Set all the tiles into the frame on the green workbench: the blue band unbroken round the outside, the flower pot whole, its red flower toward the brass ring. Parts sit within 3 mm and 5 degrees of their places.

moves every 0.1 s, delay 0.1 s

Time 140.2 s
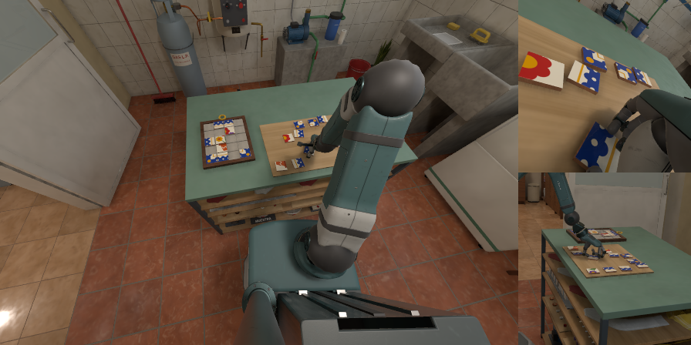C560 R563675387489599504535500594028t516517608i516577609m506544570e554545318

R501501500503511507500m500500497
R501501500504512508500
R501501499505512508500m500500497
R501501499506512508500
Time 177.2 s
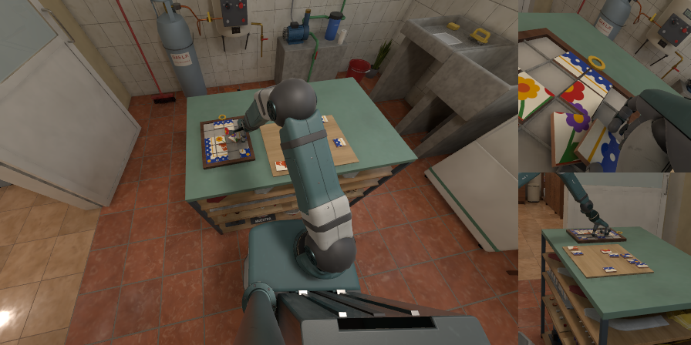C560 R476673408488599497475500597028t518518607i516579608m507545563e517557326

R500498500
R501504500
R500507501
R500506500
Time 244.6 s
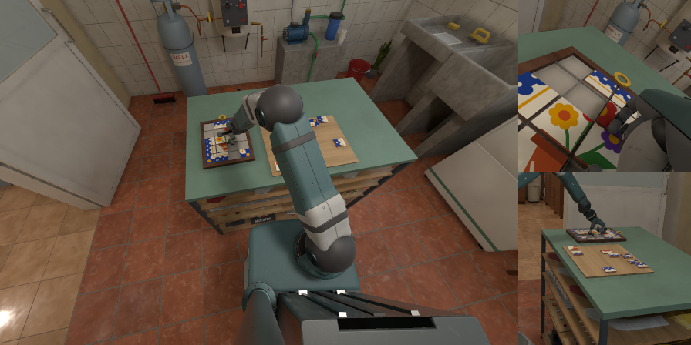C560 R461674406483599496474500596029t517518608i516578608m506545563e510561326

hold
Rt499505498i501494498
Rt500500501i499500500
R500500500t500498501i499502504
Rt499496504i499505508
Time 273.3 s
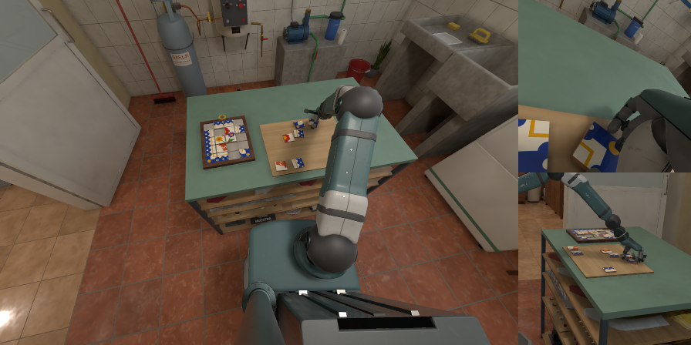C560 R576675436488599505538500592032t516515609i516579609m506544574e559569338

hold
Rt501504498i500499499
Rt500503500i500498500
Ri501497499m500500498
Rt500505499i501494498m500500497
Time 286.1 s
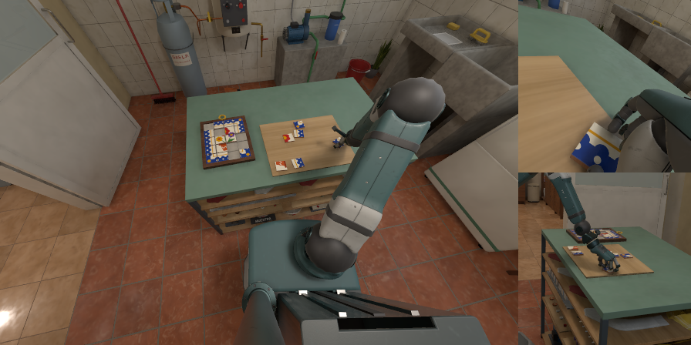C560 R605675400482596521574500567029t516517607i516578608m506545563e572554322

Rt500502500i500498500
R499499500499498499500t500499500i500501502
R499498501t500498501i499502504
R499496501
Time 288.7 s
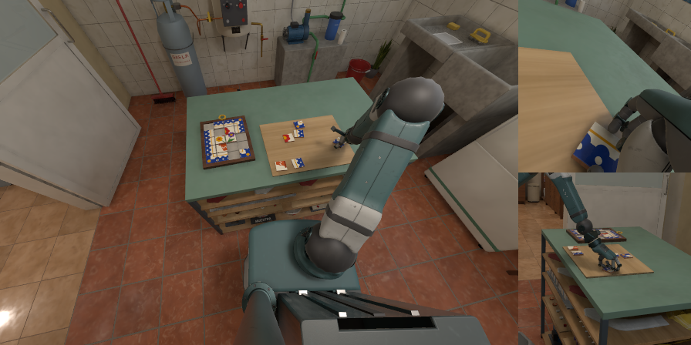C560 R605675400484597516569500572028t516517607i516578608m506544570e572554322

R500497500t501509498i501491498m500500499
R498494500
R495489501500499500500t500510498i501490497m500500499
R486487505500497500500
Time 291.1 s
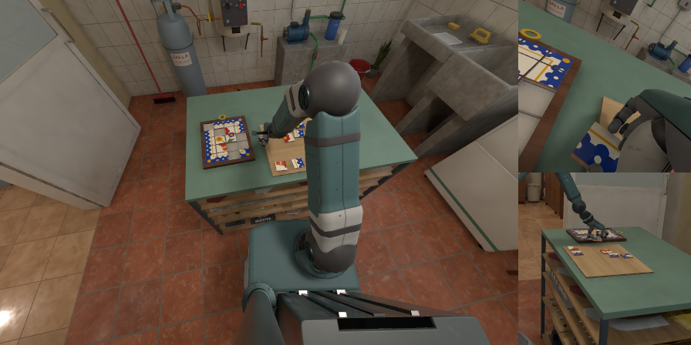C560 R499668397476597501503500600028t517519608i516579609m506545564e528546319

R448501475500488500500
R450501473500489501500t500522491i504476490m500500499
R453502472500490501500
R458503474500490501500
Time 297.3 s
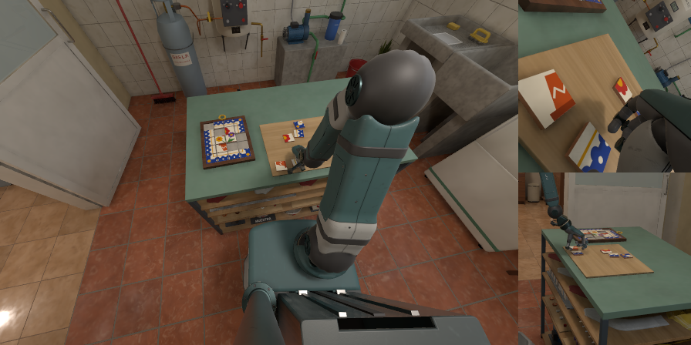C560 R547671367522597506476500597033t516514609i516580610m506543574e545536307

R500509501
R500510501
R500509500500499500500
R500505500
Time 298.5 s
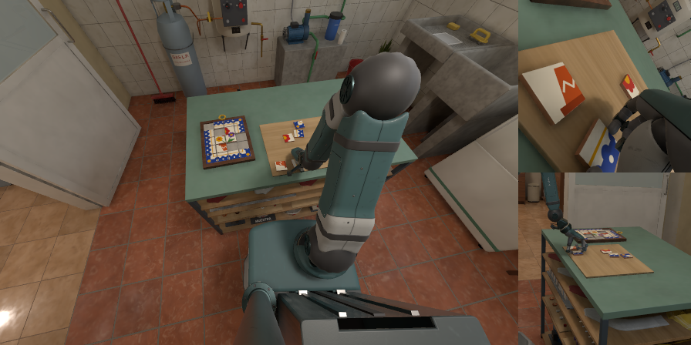C560 R547676367522597506475500597028t516517608i516577609m506543572e545539312

R501500507499505504500t501513497i502487496
R501500506499509507500t501505499i501495499m500500501
R502500503499512509500t500499501i500500501
R502500501499514510500m500500502
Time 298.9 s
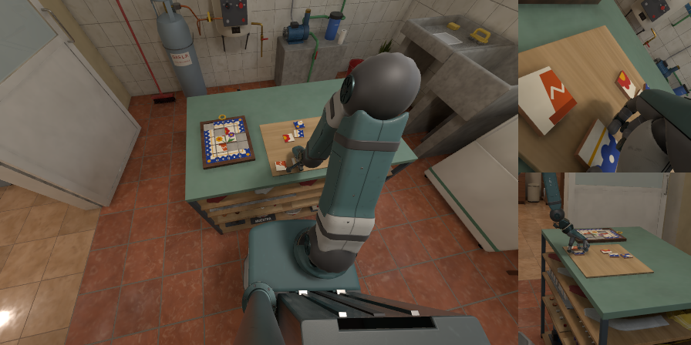C560 R547676369514599502487500599029t516516608i516577609m506543571e545539312

R502501500499515510500
R502501500500514510500
R501501500500514510500t500501500m500500503
R501501500501515510500t500503499i500498499m500500501
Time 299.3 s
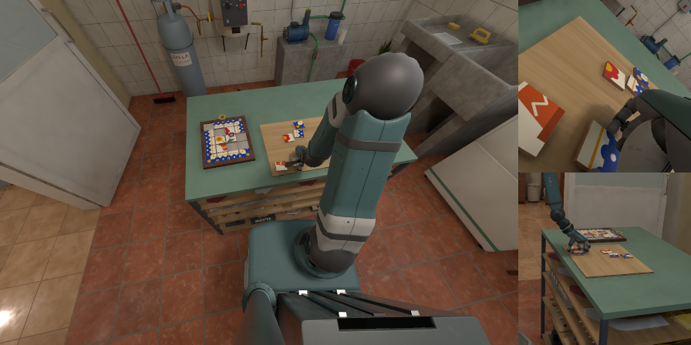C560 R547676369500600500507500600030t515515609i516578610m506543572e546539312

R502501500502515510500m500500499
R502501499502514510500
R502501499502514510500t501503499i500498499
R502500499503514510500i500497499m500500499
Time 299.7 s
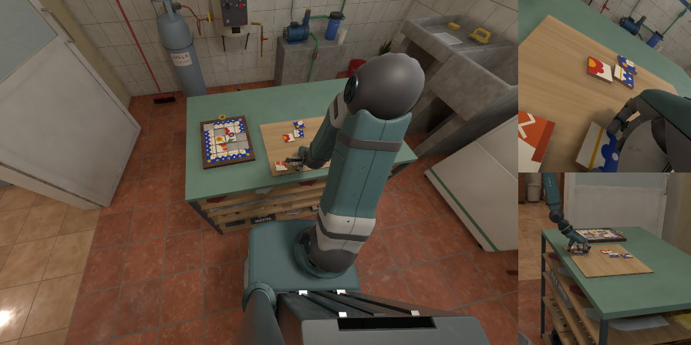C560 R547676369486599504528500596030t515516608i516578609m507543571e547540313

R502500500504513509500
R501501500503511508500
R501501499502508506500i500498500
R500499500500500500500t500501500i500499500
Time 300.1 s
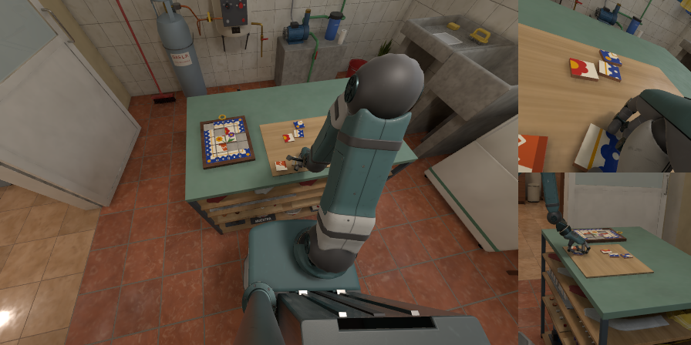C560 R547676369476597511542500591029t515516608i516577608m507543571e548540313

R500498500498493495500t500499501i500501501
R499497501497489492500
R499496500497489492500
Rm500500501
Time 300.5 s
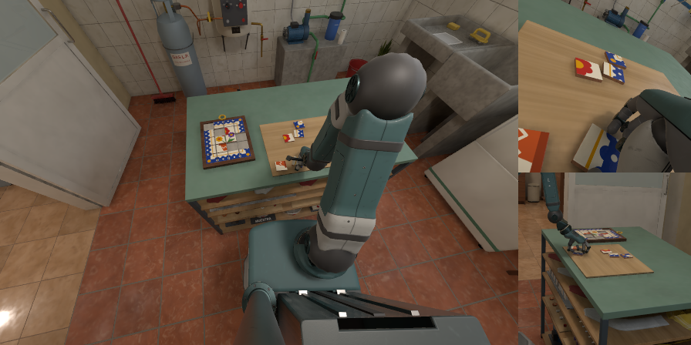C560 R547675369484598506532500595030t515515609i516578609m507543571e547539312

R500499500t500499500i500501500m500500502
R500502501m500500503
R500503501
R500503500
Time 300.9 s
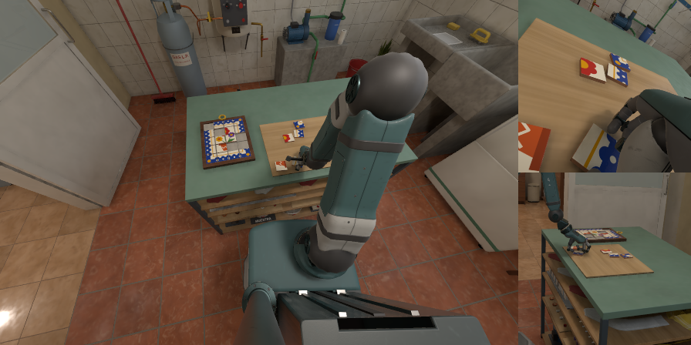C560 R547675369485599505530500595031t515515609i516579609m507543573e547539312

R500502500
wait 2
Rt501504498i501496498
hold
Rt500503499i500496499
Rt500503500i500498500m500500499
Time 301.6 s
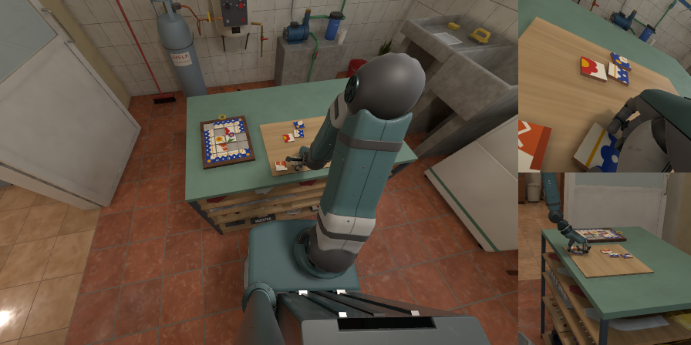C560 R547675369485599505530500595029t516516607i516577608m507543574e547540313

Ri500497500m500500498
Rt500506498i500495498m500500497
hold
Rm500500498
Rt500506498i501493498
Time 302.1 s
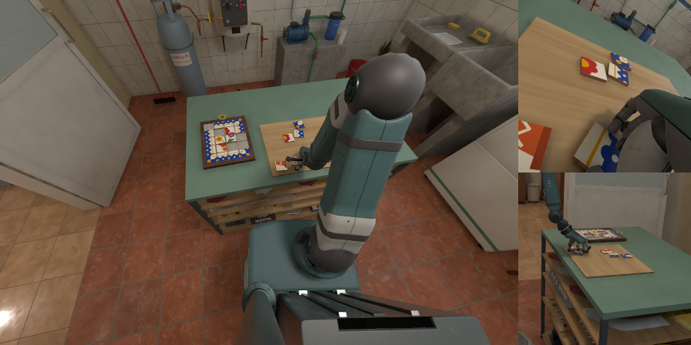C560 R547675369485599505530500595028t516517607i516578608m507543570e547540313

Ri501492498m500500499
Rt500507498m500500499
R500499500
Rt500508498i502490497m500500499
R500498500
R500497500t500509498i502489497m500500499
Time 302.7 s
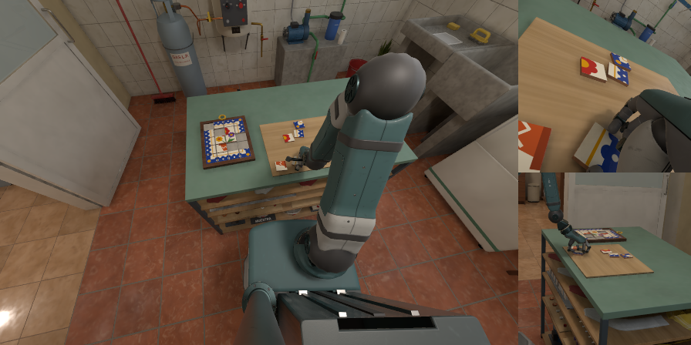C560 R547675369485599505530500595028t516517607i516578608m507544569e547540312

R500496500500499500500
R498492502t500511497i501488496m500500499
R495487505500498500500
R484486513500495500500t500512497i501487496m500501498
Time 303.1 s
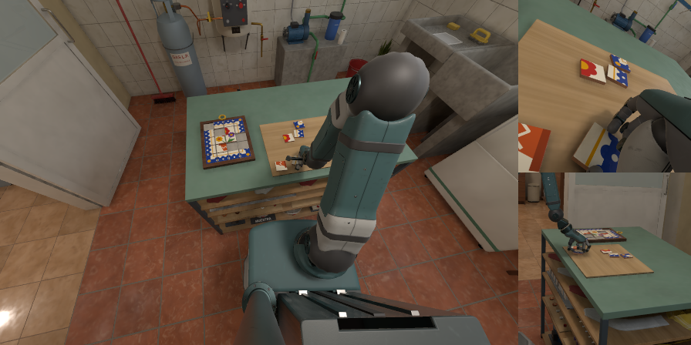C560 R546673370485599505529500596028t516517608i516578608m507544568e546538309

R472489521500492500500t500513496
R461493526500490500500i502486495
R455495528500488500500t500514496m500500499
R451496527500488500500t500514496i503485495
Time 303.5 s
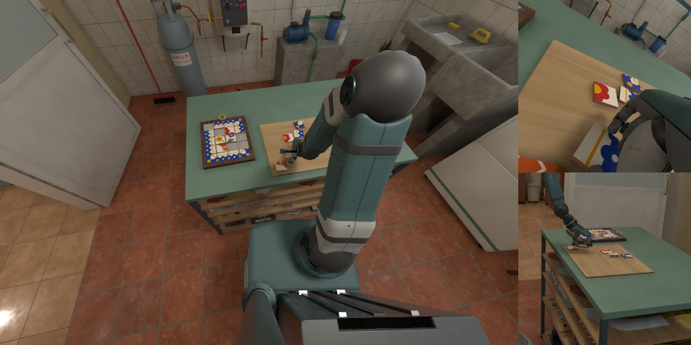C560 R534669378485599503518500598029t517517608i516578608m507544566e541538310

R449497525500488500500
R448499521500489500500t500516495i503484494
R446500519500489501500i502483494
R445501516500489501500t500517495m500500499
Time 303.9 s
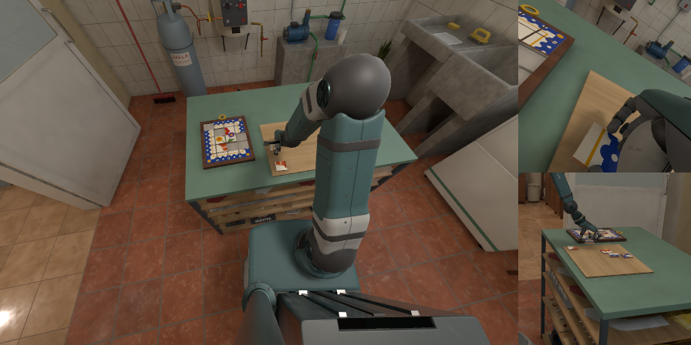C560 R514668388485599500501501600028t516517608i517578608m507544566e533542314

R445501514501489501500t500517494i502482493
R446501511501490501500t500518494m500500498
R449502508500491501500t501519494i503481493
R456503505500492500500i503480492
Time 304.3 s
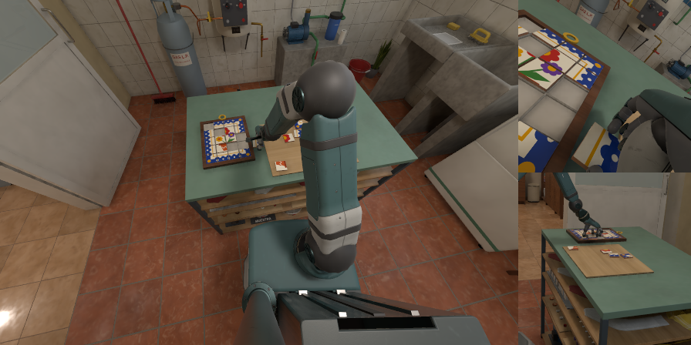C560 R492668394485599498486500599028t516517608i516578608m507544564e524546318

R465504503500494500500t500520493
R476504501500496501500i503479492
R486504500500498501500t501521492
R494503500t501520493i504480492m500501499
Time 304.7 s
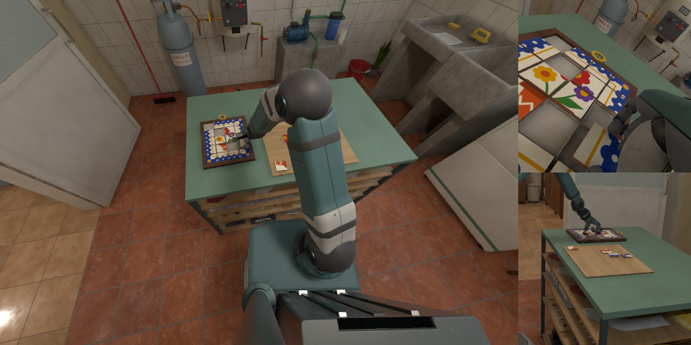C560 R479670395485599496479500598028t516517608i516578608m507544564e519549319

R498501500501499500500
Rt501522492i504478491
Rt501523491i503477490
hold
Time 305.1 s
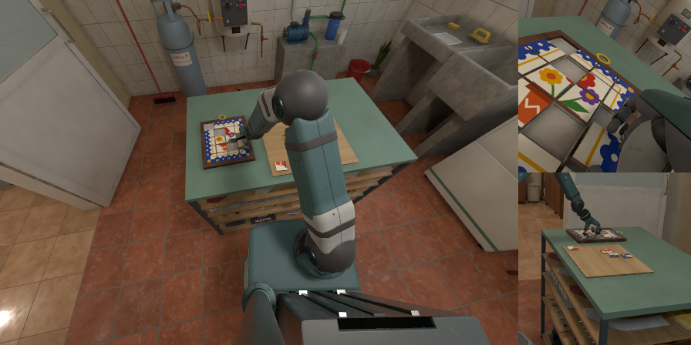C560 R478671395485599497478500597029t516518608i517578608m507545563e518550320

R499502499500499499500
R499505499500497498500
R499507500
R500508500
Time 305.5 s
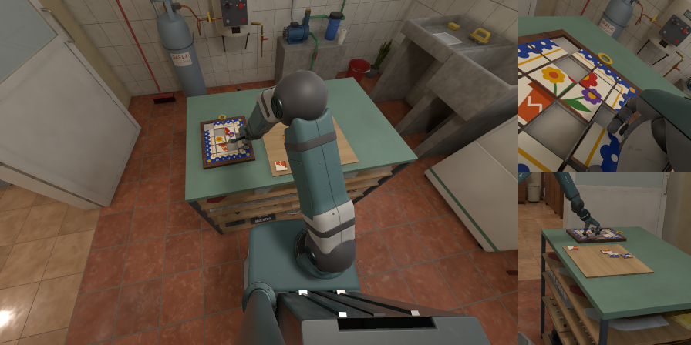C560 R478672395487599497475500597029t516518609i517578608m507545563e518551321

R500506500
R500503500t500521492i503479492
R500502500t500517494i502482494
Rt500514495i502485495
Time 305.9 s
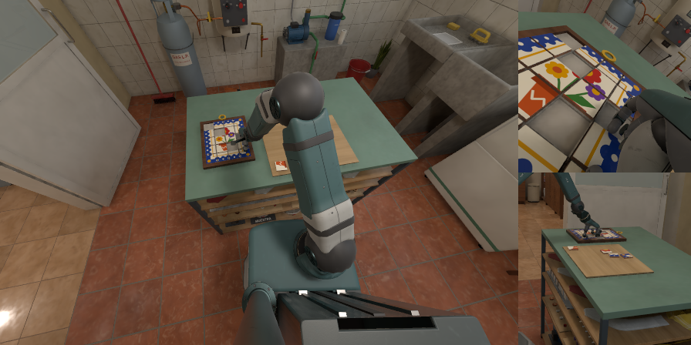C560 R478674395487599497475500597029t516518608i517578608m507545563e517552321

Rt500512495i502486495
Rt499511496i502487496
Rt499510497i501488496
Rt499509497i501489496
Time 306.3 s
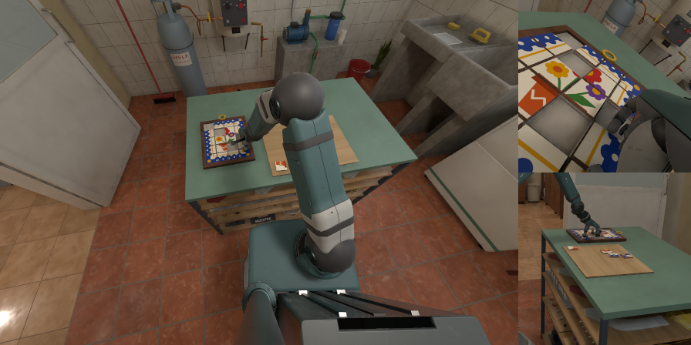C560 R478674395487599496475500597029t516518608i516578608m507545563e517552322

Rt499507498i501492497
Rt500503499i501497499
R501500500t500499500i500501502
Rt500497503i500503506
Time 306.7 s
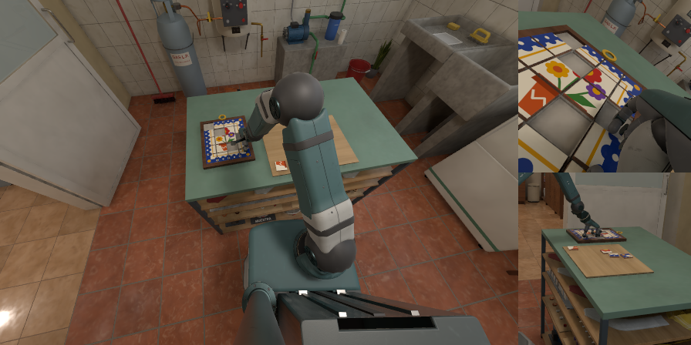C560 R478674395487599496475500597029t516517607i516578608m507545563e517552322

Rt499496503i500504507
Ri500502503
Rt499496503
R500500499t499495503
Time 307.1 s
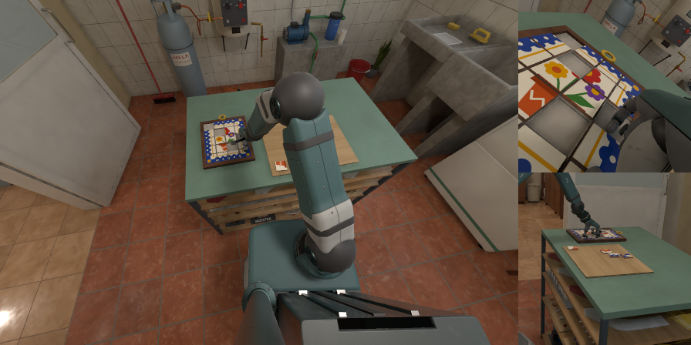C560 R478674395487599497475500597032t516516609i516582614m507545563e518552321

R500498499t499495503
R503494501t499494502
R509489503501500499500
R522486508502500497500t500497502m500499502
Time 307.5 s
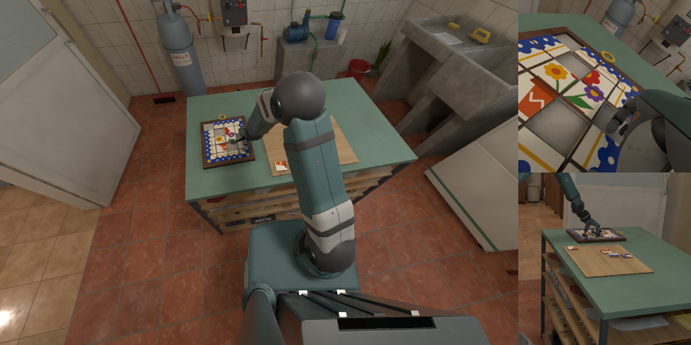C560 R479672395487599496475500597036t515512612i516581614m507545563e518551321

R534487513502500495500t500503497i499498496m500498512
R544491516502501494500t501506498i500497499m500498510
R550495516502501493500t501503497i500499497m500500508
R553497514502501493500t500506499i500495499m500501501
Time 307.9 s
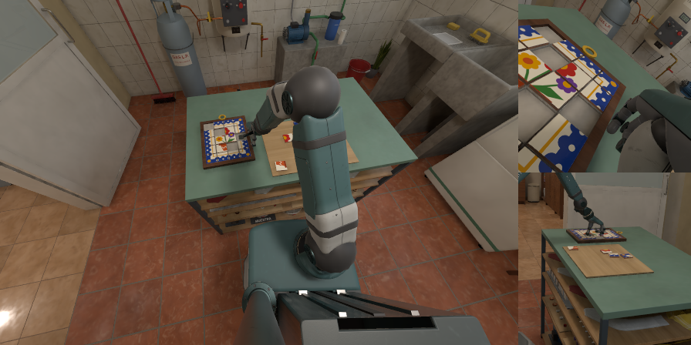C560 R494667400494600500476499597032t515514610i516579612m507543573e526547320

R554498513502501493500t500499499i500501499m500500501
R554500511502501493500t500504500i500497500m500500499
R555502509502500492500t500498499i500503499m500500501
R554504506501500492500
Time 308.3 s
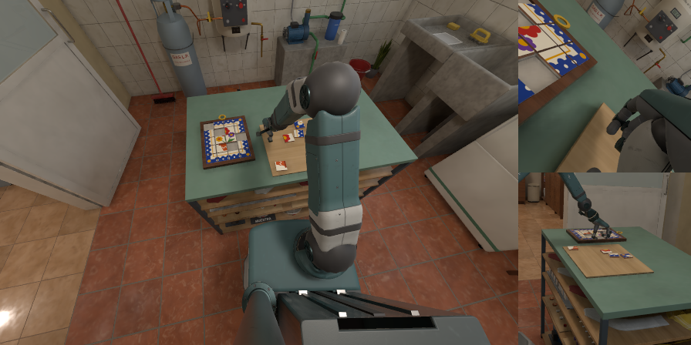C560 R515667406504600503477499597029t515516610i516577611m507543573e534547321

R552505504501501493500
R544506503501501494500
R535507501500500495500t500499500
R523507500500500497500
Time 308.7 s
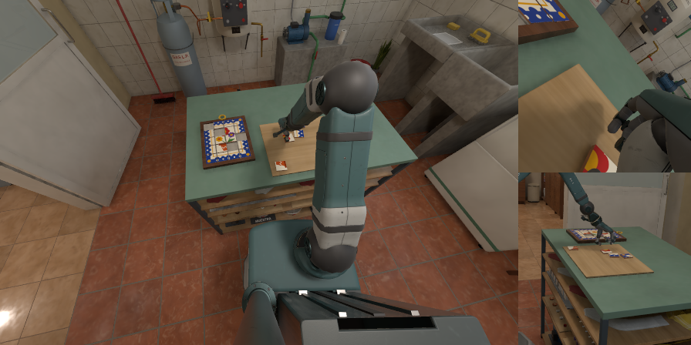C560 R535669407514599504477499597032t515514609i516580610m507544574e541548323

R513506500500500498500
R506504500
hold
hold
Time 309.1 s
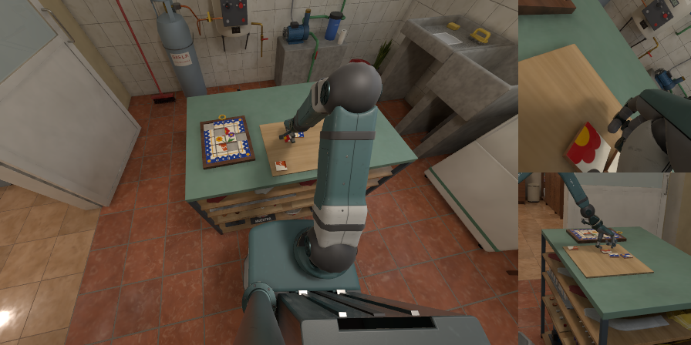C560 R540671407516599504477500597033t515514609i516580610m507544574e542549324

hold
R501505501
R501510501
R501511501
R500508500
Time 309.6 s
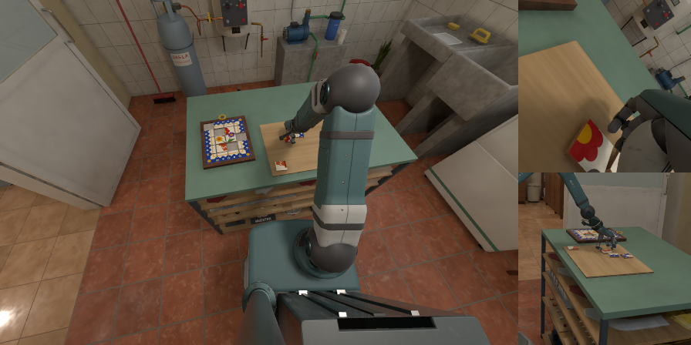C560 R540673408516599504477500597033t515514609i516580610m507544574e542550325

R500505499
R500503500
hold
hold
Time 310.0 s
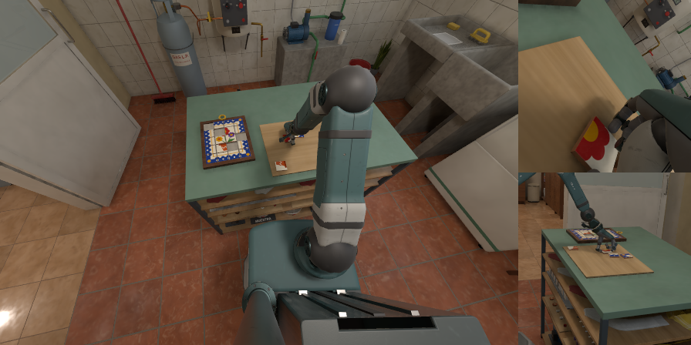C560 R540676408516599504477500597033t515514609i516580610m507544574e542552327

Rt500502499i500499500
Rt500509499i501491498m500500498
Rt501503498i501496498m499500500
Rt501508499i501492498m500500499
Rt500504500i500496500m500500498
R499500500501497498500t500503500i500498500m500500497
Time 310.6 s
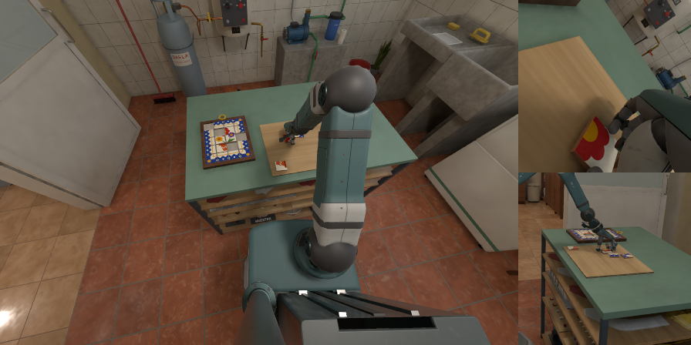C560 R540676408516599504477500597029t516516608i516577609m506544573e542552327

R498501500501493495500
R497501500502490493500
R496501500503488492500
R496500500504487491500
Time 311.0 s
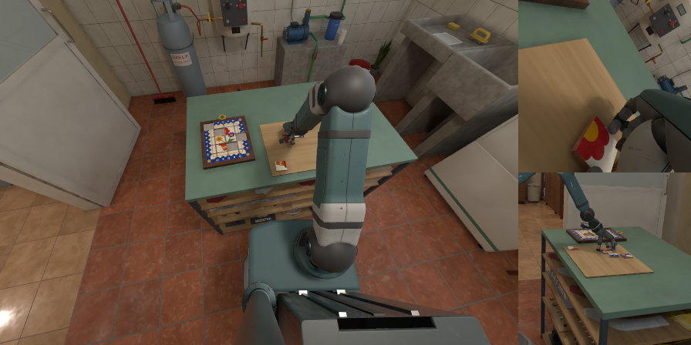C560 R539675408523597508467500595029t516517608i516578609m506544571e541552327

R496500500504487490500
R496501499505487490500
R496501499505487490500
R496500499506487490500
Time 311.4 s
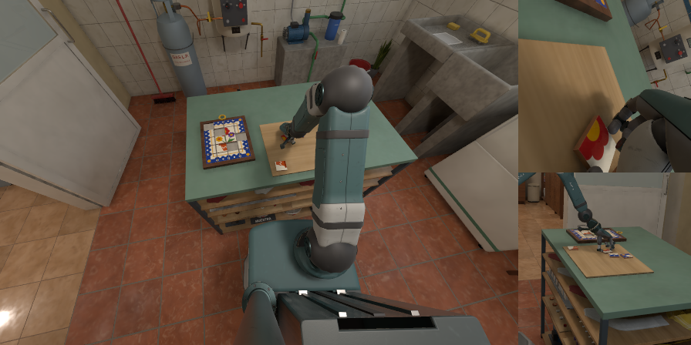C560 R538675408534592520450500587029t516517608i516578609m506544571e540551327

R496501499507488490500
R496501499507488490500
R497500499508489490500
R497500499508490490500
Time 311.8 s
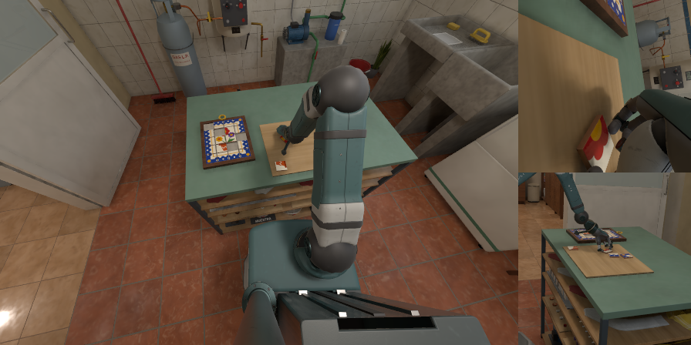C560 R537675408541585533438500578028t516517608i516577609m506544571e539552327

R497501499508491491500
R498501500508492492500t500503499i500497499
R498501500507494494500t500502499i500498499
R499500500504497496500t500501500i500499500
